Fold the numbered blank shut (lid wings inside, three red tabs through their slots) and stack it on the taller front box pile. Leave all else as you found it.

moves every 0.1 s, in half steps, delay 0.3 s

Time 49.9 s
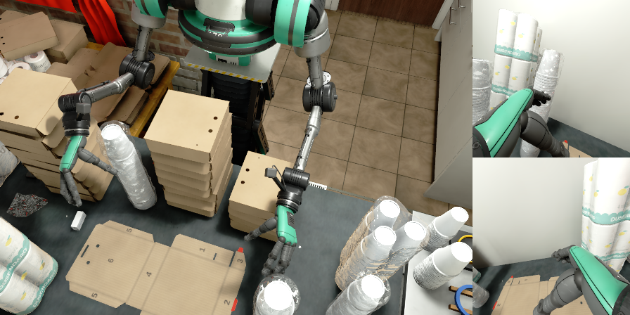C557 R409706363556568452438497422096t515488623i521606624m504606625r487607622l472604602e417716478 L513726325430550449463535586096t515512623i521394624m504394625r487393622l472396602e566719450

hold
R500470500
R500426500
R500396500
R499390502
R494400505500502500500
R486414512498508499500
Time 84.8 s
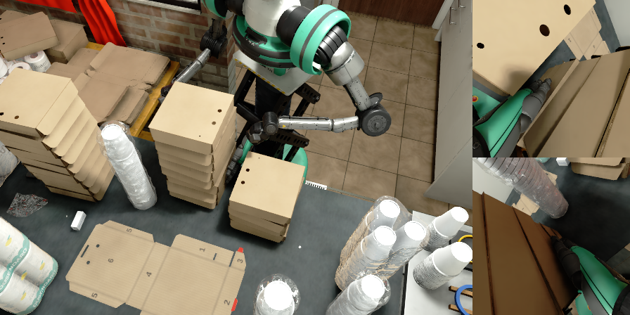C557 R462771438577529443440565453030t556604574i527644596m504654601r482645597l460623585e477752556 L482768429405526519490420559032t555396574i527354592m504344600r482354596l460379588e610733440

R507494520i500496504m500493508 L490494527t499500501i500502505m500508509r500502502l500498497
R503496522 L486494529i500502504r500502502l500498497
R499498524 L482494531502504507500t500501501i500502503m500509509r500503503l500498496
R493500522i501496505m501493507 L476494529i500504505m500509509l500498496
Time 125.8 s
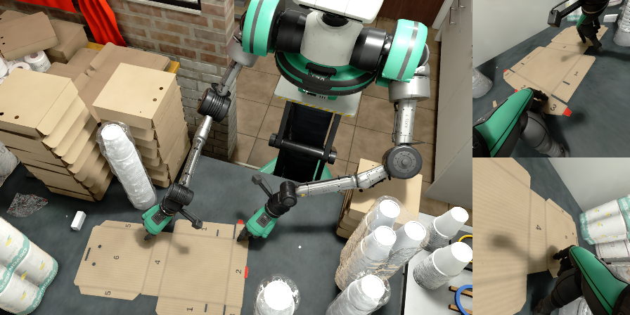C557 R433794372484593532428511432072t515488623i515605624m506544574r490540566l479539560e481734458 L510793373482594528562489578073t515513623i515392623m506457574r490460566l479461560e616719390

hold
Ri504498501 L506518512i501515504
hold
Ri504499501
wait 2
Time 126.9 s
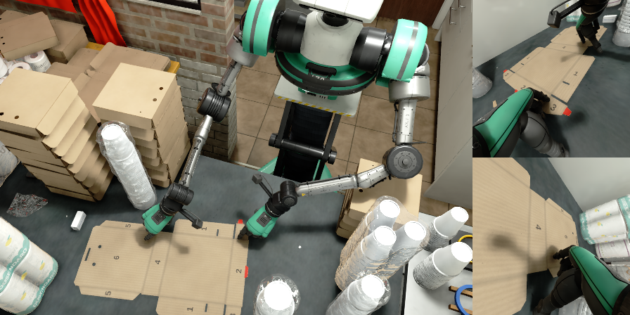C557 R433794372484593532428511432072t515488623i516605624m506544574r490540566l479539560e481734458 L510793373481594528562489578071t515513623i517397625m506457574r490460566l479461560e616719390

Ri503500500
R495516504506498495500i503501499 L496520519505498494500i498512503
R485516497506496495500 L485518534506496492500
R478518493505494494500i503504498 L476518547508496493500
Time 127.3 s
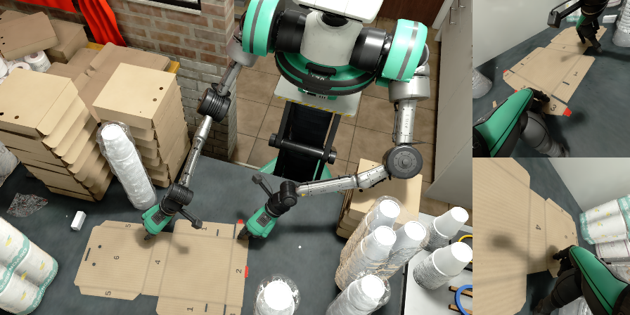C557 R433794372484593532428511432071t515488623i515604624m506544574r490540566l479539560e481734458 L510793373481594528562489578071t515513623i516397624m506457574r490460566l479461560e616719390

R473518493505494494500i504508497 L472518549i502513503
R473516493504494495500i504509497 L473520547506498495500
R474516491505494496500i504510496 L473520547506496495500i502510502
R479516492505492496500i504511496 L474520545506496495500
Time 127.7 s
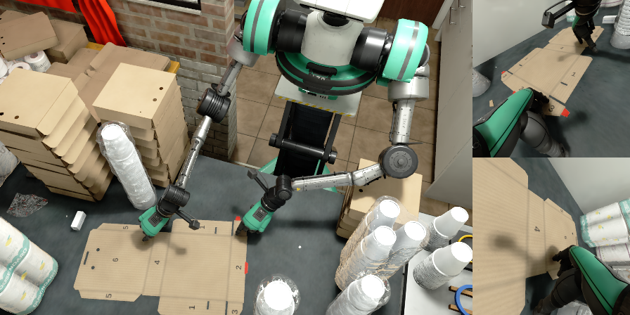C557 R429793370483593532431512429069t515488623i515601625m506544574r490540566l479539560e480731454 L506793379481594527559489580070t515513623i514399625m506457574r490460566l479461560e612721392

R482514494505492496500i504511495 L475520544508496493500
R485514497504494495500i504511495 L475520544508496493500
R486512495504494495500i504509496 L475520544505496494500
R488512496505494496500i504508496 L474520545
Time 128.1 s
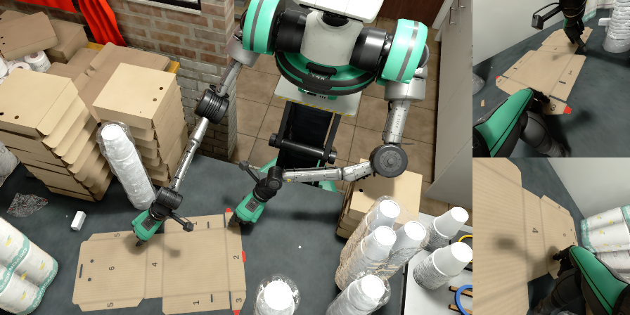C557 R425794367481593531435512425072t515488623i515606624m506544574r490540566l479539560e479727450 L500793387479594527556489582070t515513623i515399625m506457574r490460566l479461560e607724395

R487512498505494496500 L475518541506498495500
R493512502 L483518530
R500512510504498495500 L493518520506498495500
hold
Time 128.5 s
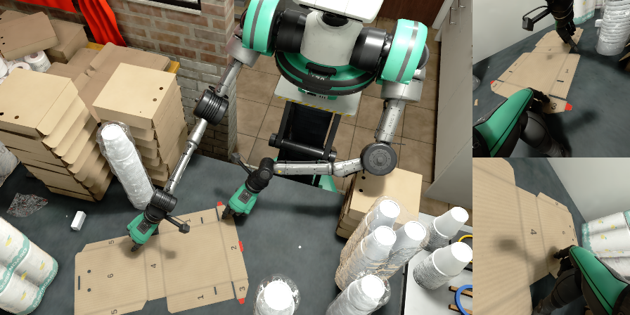C557 R422794364480593531438512422073t515487623i515609622m506544574r490540566l479539560e479722444 L494793394479594526554489584070t515513623i515398625m506457574r490460566l479461560e601726398

Li501511503
Ri505506497
hold
Li502512503
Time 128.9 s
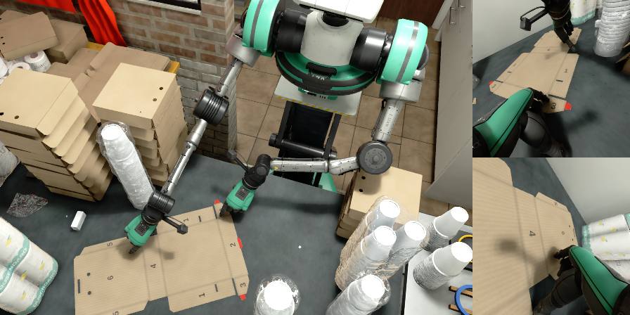C557 R421794363480593530439512422073t515487623i515608623m506544574r490540566l479539560e479721444 L493793395478594525552489585071t515513623i515397624m506457574r490460566l479461560e600727399

hold
hold
hold
Ri505506497
Ri505505497
hold
Ri506505498
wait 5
L501516508
L500508507505502496500
L500496503501502498500
L504484491500500500500
L506476475500500500500i500499500
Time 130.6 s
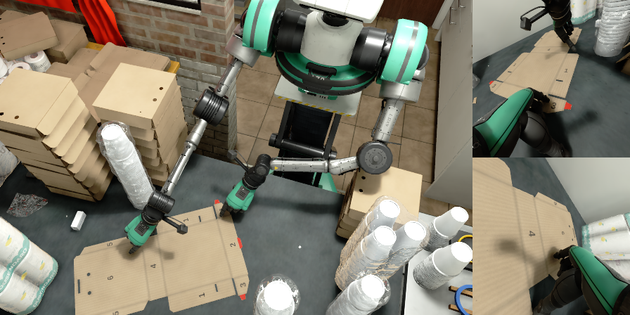C557 R421794363480593530439512422073t515487623i515608623m506544574r490540566l479539560e479721444 L493793395479594525552489585071t515513623i516397625m506457574r490460566l479461560e600727399

L513476455498508499500i499489497
Ri505504498 L518480439500518497500i499488497e511464468
L525488419499522494500i499491497e512458467
L530496403499524494500e509460472
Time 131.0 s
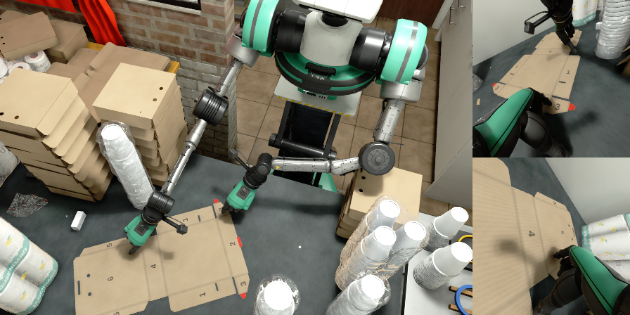C557 R421794363480593529439511422073t515487623i516609622m506544574r490540566l479539560e479721444 L494789392478594525553490584066t515513623i517406627m506457574r490460566l479461560e603724396

L533500395499524494500
L533502395498524496500
Ri504504498 L533502398498526496500
L534504403499526494500
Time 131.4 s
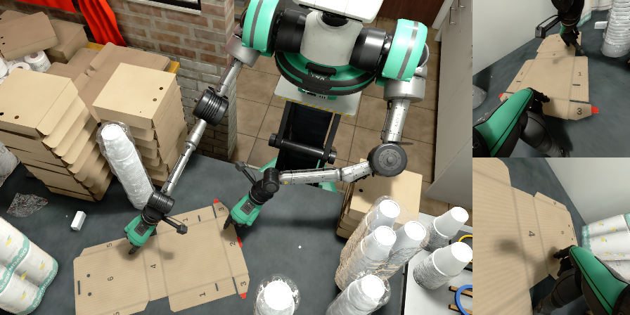C557 R421794362480593529439511422073t515487623i516608623m506544574r490540566l479539560e479721443 L501787374486595527565488575070t515513623i516398625m506457574r490460566l479461560e607716390

L529506417499524494500
L523510435498520496500
L518516456500512497500
L513520472
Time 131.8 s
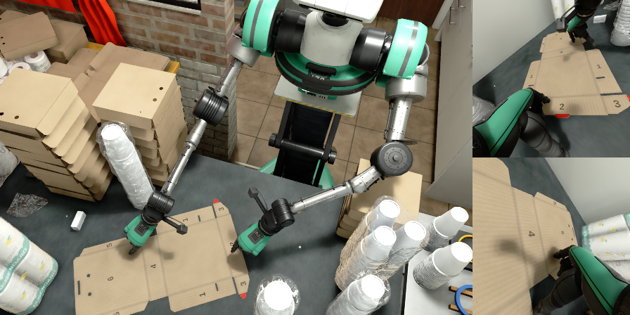C557 R421794362480593529439511422073t515487623i515608623m506544574r490540566l479539560e479721443 L508787353495596528577486562070t515513623i516399625m506457574r490460566l479461560e604713389

L507524490498502499500
L503524500
L502516504
hold
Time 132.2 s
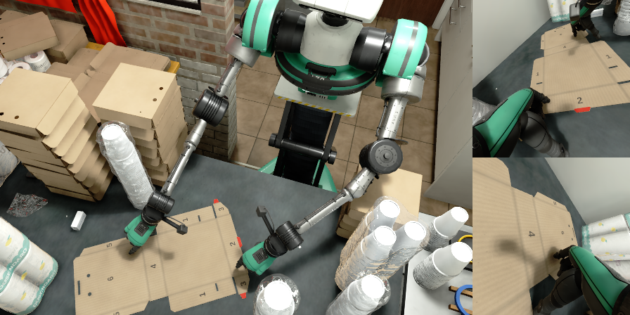C557 R421794362480593529439511422073t515487623i515608623m506544574r490540566l479539560e480721443 L512790343498596529582485556070t515513623i516399625m506457574r490460566l479461560e597714391

Ri504504498 Li500495498
Li499494498
Li499493497
hold
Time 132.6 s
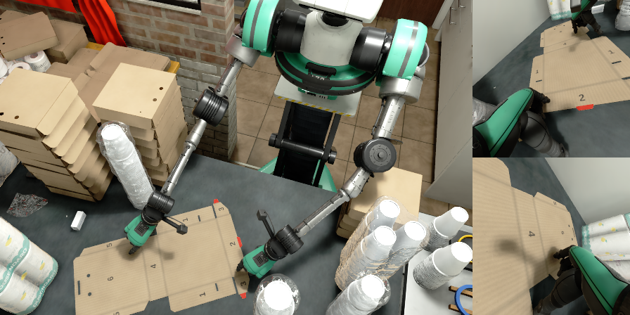C557 R421794362480593529439511421073t515487623i515608623m506544574r490540566l479539560e480721443 L512792343498596528582485555070t515513623i516399625m506457574r490460566l479461560e596714392

Ri504503498 Li500495498
L501502506
L502506507i500494498
L502508507
hold
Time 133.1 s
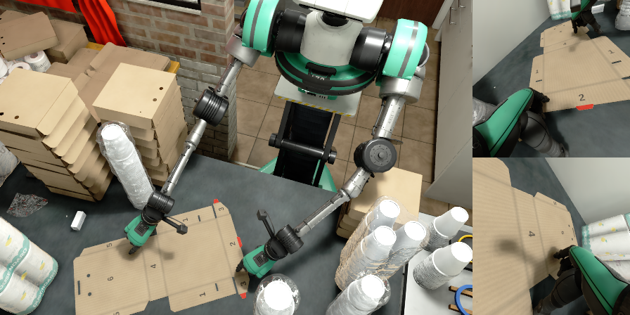C557 R421794362480593529439511421073t515487623i515608623m506544574r490540566l479539560e480721443 L512793343498596528582485555071t515513623i515396624m506457574r490460566l479461560e596714392

L504510505
Ri504502499
Ri504502499
Ri504501499
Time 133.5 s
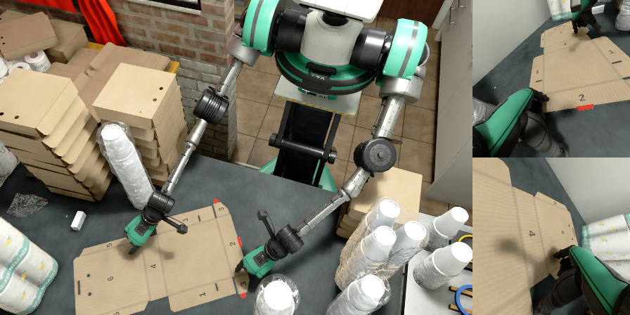C557 R421794363480593530439512422074t515487623i515609622m506544574r490540566l479539560e480720443 L512793343497596527582487556072t515513623i515394623m506457574r490460566l479461560e596715393

hold
hold
L506508512504498495500
R505510514508496496500i504501500 L505510524504494495500i499496498
R504512511508494496500i504501500 L506510536504492495500i499498499
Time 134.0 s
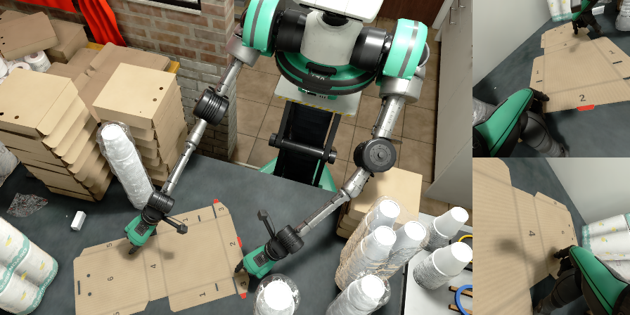C557 R421794363480593530439512422074t515487623i515609622m506544574r490540566l479539560e480720443 L511793343496596527582487556072t515513623i516394624m506457574r490460566l479461560e596715393

R507512515505494496500i504502499 L504510545502492497500
L503510540501492496500i501505502
R510510520 L503508527i502508503
Ri506500500 L503506517504500495500i503511505
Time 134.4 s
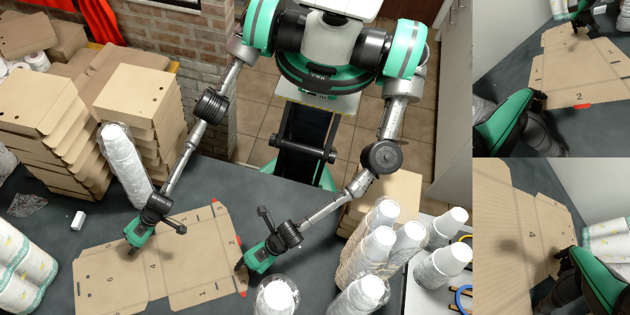C557 R420794362478593530442512420073t515487623i514608622m506544574r490540566l479539560e480718441 L512794348495596527579488560076t515513623i513386620m506457574r490460566l479461560e603716391

Li503512505
Ri507500500 Li503514506
Ri507500500 Li502515506
Li502516506
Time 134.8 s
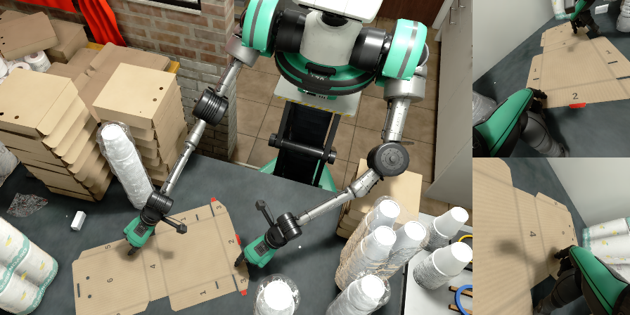C557 R420794362478593529442512419073t515487623i514609622m506544574r490540566l479539560e480720443 L512794350495596526577487562076t515513623i514386620m506457574r490460566l479461560e605716390

R511510518506498495500i507500500 L505510514i502515505
R514510518506496495500i507500500 L509512524504496495500i501515505
R519510519504492495500i508500500 L515514533504492495500i501514504
R520510520504492495500i508499501 L518516540504492495500i500514504
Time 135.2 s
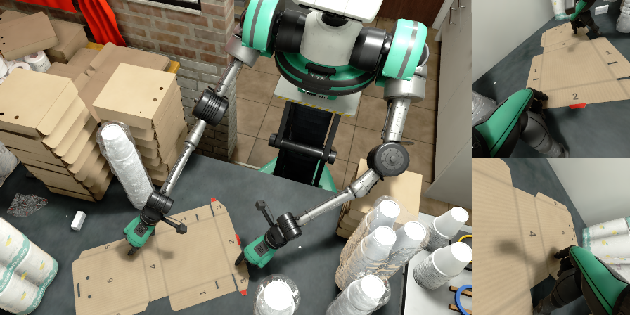C557 R420794362478593529442512419073t515487623i514609622m506544574r490540566l479539560e480720442 L511793351494596526578488562073t515513623i516392623m506457574r490460566l479461560e605716390

R517510517505492496500 L516516542504492495500
R517512515505492496500i506498501 L516516542505492494500
R516514512505490496500i505498501 L516516542506492492500i500509502
R517514510505492494500i505498501 L517518547506490492500
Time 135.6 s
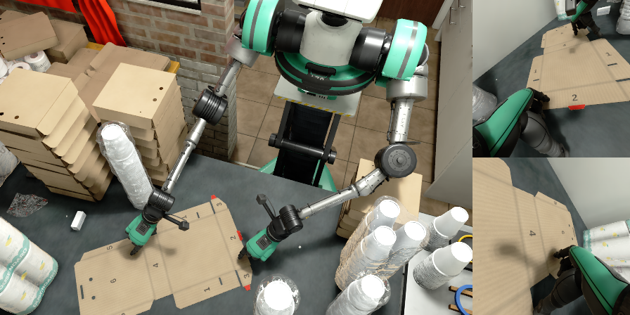C557 R422794363477593528446511417074t515487623i517609622m506544574r490540566l479539560e479724447 L513793357491596525574489567071t515513623i516397625m506457574r490460566l479461560e612717389

R518514509505492494500i504498501 L516516552505490494500i499509502
R520516510506492495500 L518518553505492494500i499508502
R518516509505492496500 L517516555505492494500
R520516507505492496500 L515516553505490494500i499509502
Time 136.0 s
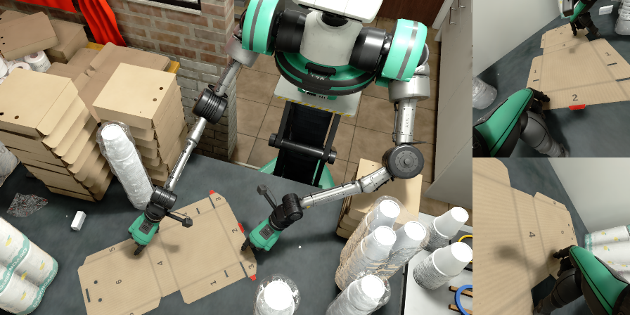C557 R424794363476593526451511414073t515487623i516608623m506544574r490540566l479539560e478727451 L515793365490596525569489572071t515513623i516396624m506457574r490460566l479461560e617719390

R520516507506492495500i504499500 L515518553505490494500
R522516504506492495500 L518518550505492494500i499511502
R526516502505492496500 L518518550506492492500i499512503
R527516500507492498500 L516516549508490493500i499515503
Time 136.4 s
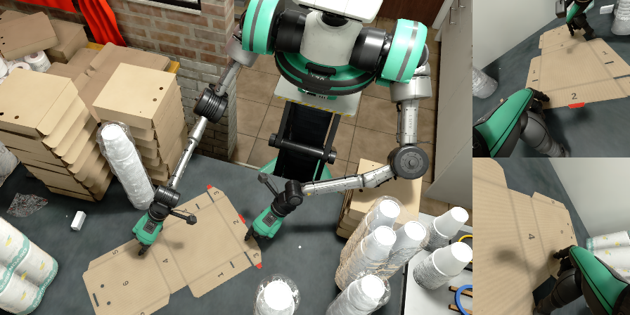C557 R427794363474593525456511411073t515487623i516608623m506544574r490540566l479539560e479729453 L517793374488596524563489577072t515513623i516394624m506457574r490460566l479461560e622722392

R527516500508492496500 L518518550506490495500i499515503
R528516499506492495500 L519518549505490494500
R526518499505492496500i505501499 L517518545506492492500i499513503
R518518503i505502499 L511518528
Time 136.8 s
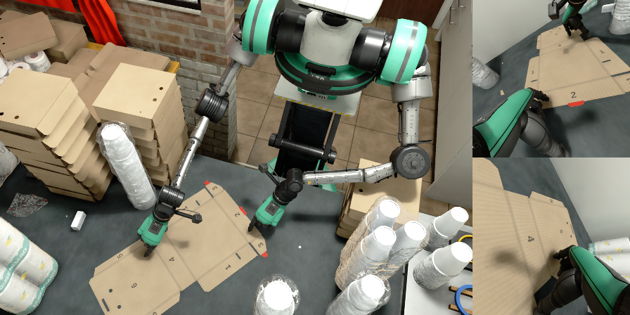C557 R431794362473593523461511409072t515487623i515606623m506544574r490540566l479539560e480730454 L520793383486596523558489581072t515513623i515396624m506457574r490460566l479461560e625725394

hold
L506518509506500495500
Ri506502499
hold
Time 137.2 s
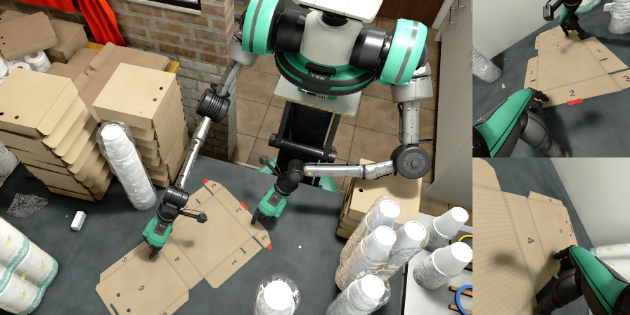C557 R434794361472593522463511408072t515487623i514607623m506544574r490540566l479539560e480731455 L521793388486597522555489583072t515513623i515395623m506457574r490460566l479461560e626726396

Ri507503499
Ri507503499 Li500515504
Ri507503499
Ri507503499
Ri507503499
hold
Ri508504499
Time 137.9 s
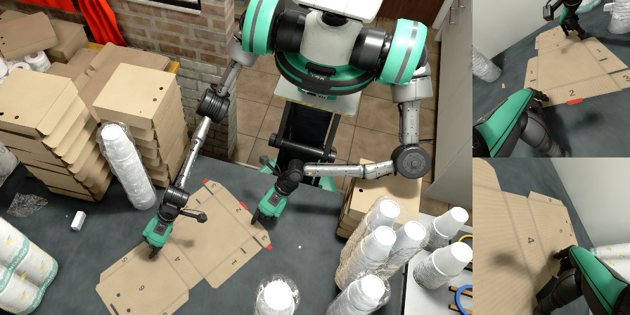C557 R434794361472593522463511408073t515487623i515607623m506544574r490540566l479539560e480732455 L521793388486597522555489583072t515513623i515394624m506457574r490460566l479461560e626727396

Li501514503
hold
hold
Ri508503499
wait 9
Li500514503
hold
hold
Li499514504
Ri508504499
hold
hold
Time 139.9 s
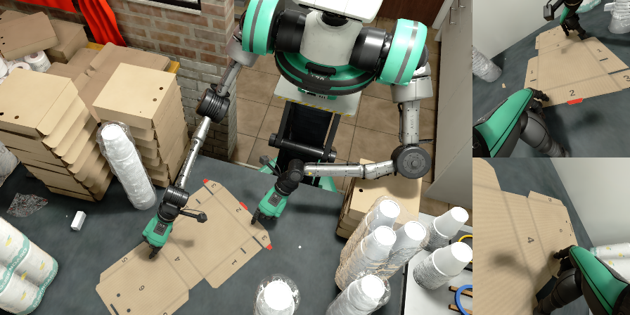C557 R434794361472593522463511408073t515487623i515608623m506544574r490540566l479539560e480732455 L521793388486597522555489583072t515513623i515394623m506457574r490460566l479461560e626727396

R505516504i508503499
L504516505
Ri508502499
Li500514503
hold
